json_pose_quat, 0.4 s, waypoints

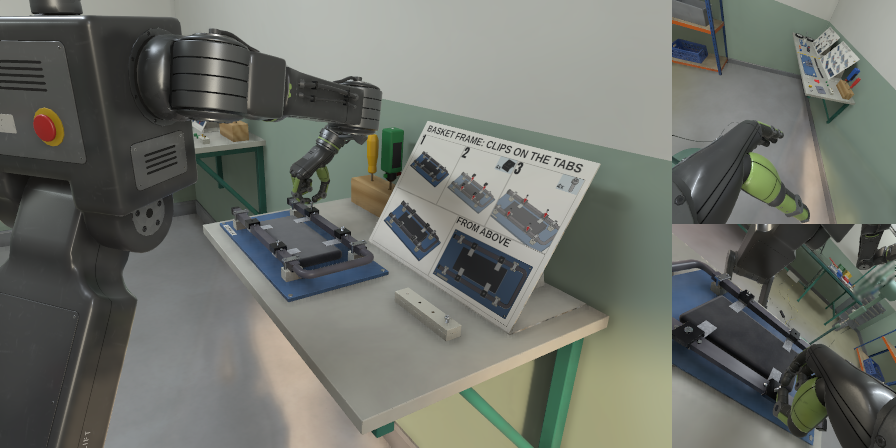R 510 -139 65, 0 0 -100, -77 64 0, 0, tips 18 35 107, 19 54 108, 6 44 65, -10 42 57, -21 41 52. L 333 481 368, 57 -50 -65, -45 -85 27, 96, tips 15 12 123, 21 -106 124, 4 -106 125, -13 -107 122, -28 -104 102. Base. Camera -515 -598 467, 87 33 -37, 36 -93 0
{"right": {"position": [0.510, -0.139, 0.065], "rotation": [0.002, -0.423, 0.906, -0.001], "gripper": 0.000, "thumb": [0.018, 0.035, 0.107], "index": [0.019, 0.054, 0.108], "middle": [0.006, 0.044, 0.065], "ring": [-0.010, 0.042, 0.057], "little": [-0.021, 0.041, 0.052]}, "left": {"position": [0.333, 0.481, 0.368], "rotation": [0.216, 0.892, -0.165, 0.362], "gripper": 0.096, "thumb": [0.015, 0.012, 0.123], "index": [0.021, -0.106, 0.124], "middle": [0.004, -0.106, 0.125], "ring": [-0.013, -0.107, 0.122], "little": [-0.028, -0.104, 0.102]}, "base": [0.000, 0.000, 0.000]}

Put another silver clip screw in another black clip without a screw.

{"right": {"position": [0.510, -0.141, 0.056], "thumb": [0.018, 0.040, 0.104], "index": [0.019, 0.050, 0.106], "little": [-0.021, 0.040, 0.053]}, "left": {"rotation": [0.216, 0.892, -0.166, 0.362]}}
